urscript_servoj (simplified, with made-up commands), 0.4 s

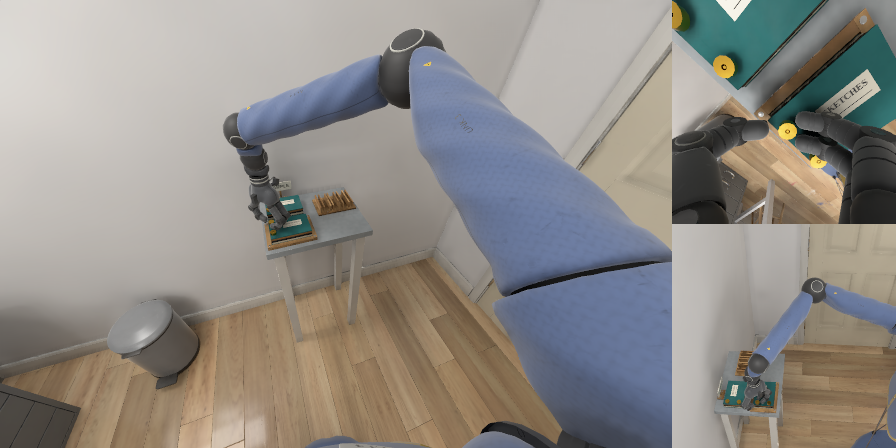R joints 109 1 -117 82 -67 22 -64, 812 146 39, 1 0 -100, -58 -82 0, 31, tips 0 -29 158, 15 23 158, -15 25 157. Torso joints 563. Base. Camera 142 -12 588, 75 -10 -65, -13 -99 0
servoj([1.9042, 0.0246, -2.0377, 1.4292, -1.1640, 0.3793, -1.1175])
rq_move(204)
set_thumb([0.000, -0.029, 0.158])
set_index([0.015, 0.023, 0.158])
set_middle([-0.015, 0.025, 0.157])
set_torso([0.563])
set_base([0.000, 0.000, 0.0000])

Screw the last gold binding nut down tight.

servoj([1.9412, 0.0368, -2.0143, 1.4432, -1.1931, 0.4064, -1.1137])
rq_move(197)
set_thumb([0.000, -0.029, 0.159])
set_index([0.015, 0.028, 0.160])
set_middle([-0.015, 0.028, 0.160])
set_base([0.000, 0.000, -0.0003])
